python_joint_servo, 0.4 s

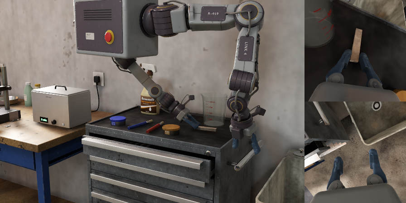R joints 103 58 -37 108 -45 16 109, 160 -468 188, 34 0 -94, 1 -100 0, 64. L joints 53 5 61 48 -8 -9 71, 415 -63 130, 30 -75 -59, -93 -38 0, 18. Torso joints 780. Base. Camera -891 -1062 603, 70 68 -22, 70 -71 0
right.servo_j([1.800, 1.018, -0.642, 1.879, -0.786, 0.284, 1.894])
right.gripper.move(0.064)
left.servo_j([0.917, 0.079, 1.063, 0.837, -0.142, -0.159, 1.246])
left.gripper.move(0.018)
torso.move(0.780)
base.move(0.000, 0.000, 0.000)

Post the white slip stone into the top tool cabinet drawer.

right.servo_j([1.800, 1.019, -0.643, 1.879, -0.786, 0.283, 1.894])
left.servo_j([1.038, 0.253, 1.124, 1.409, -0.002, 0.339, 1.391])
left.gripper.move(0.000)
